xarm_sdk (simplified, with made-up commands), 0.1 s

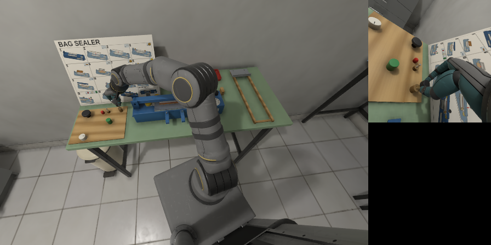R 548 230 845, 0 0 -100, 74 67 0, 5, tips 13 27 104, 13 51 105, 5 37 60. Base. Head -25 57. Camera 3 130 1374, 49 -23 -84, -42 -91 0
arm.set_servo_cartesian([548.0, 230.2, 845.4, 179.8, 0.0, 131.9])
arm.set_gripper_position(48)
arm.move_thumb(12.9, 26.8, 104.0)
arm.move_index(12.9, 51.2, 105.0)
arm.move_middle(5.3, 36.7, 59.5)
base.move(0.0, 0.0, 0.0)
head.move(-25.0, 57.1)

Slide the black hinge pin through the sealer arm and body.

arm.set_servo_cartesian([548.9, 230.5, 854.9, 179.8, 0.0, 131.9])
arm.set_gripper_position(0)
arm.move_thumb(14.9, 42.8, 99.0)
arm.move_index(15.2, 36.1, 99.1)
arm.move_middle(5.3, 36.7, 57.1)
base.move(0.1, 0.0, 0.0)
